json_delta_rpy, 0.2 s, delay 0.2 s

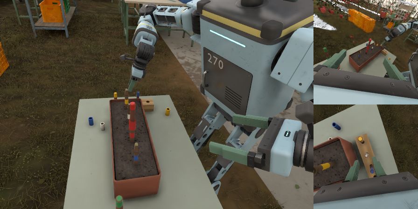R 357 -336 156, 29 -13 -95, -40 -92 0, 39. L 397 305 419, 36 -87 -35, -92 -38 1, 110. Base. Camera 701 493 706, -43 -69 -59, -88 47 9

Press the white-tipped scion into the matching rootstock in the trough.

{"right": {"position": {"x": 0.0, "y": -0.1, "z": -1.2}}}
